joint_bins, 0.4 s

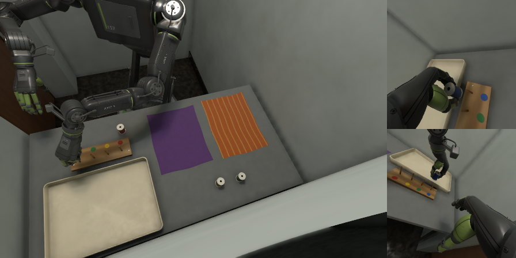R joints 42 65 -40 128 -128 67 -143, 456 -234 953, 14 5 -99, 94 31 15, 96, tips 15 -12 123, 21 106 124, 4 106 125, -13 107 122, -28 104 102. L joints 61 -3 -46 62 23 -77 29, 635 -34 899, -1 1 -100, -97 23 2, 24, tips 15 -26 124, 23 -67 125, 6 -63 125, -10 -42 57, -22 -42 51. Torso joints 401. Base. Camera 815 408 1703, -46 -1 -89, -20 98 9

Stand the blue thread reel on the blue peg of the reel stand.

128 128 128 128 128 128 128 255 128 128 128 128 128 128 128 128 128 128 128 128 128 128 128 138 127 97 113 147 147 143 24 129 125 128 128 129 128 128 129 127 128 128 128 128 127 127 128 128 128 128
